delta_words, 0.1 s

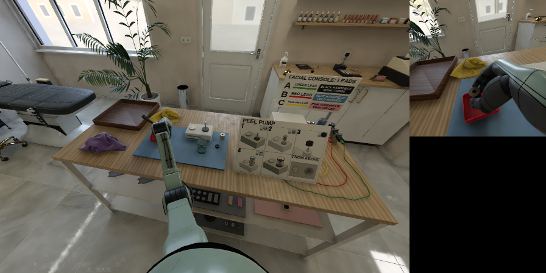R -306 597 748, -61 72 33, 48 0 88, 26, tips 20 32 148, 31 78 150, 8 77 149, -14 51 68. Camera 691, 0 66 75, 100 0 0

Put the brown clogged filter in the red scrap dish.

R right 0 close 15t501511497i499493498m499495499r500501500
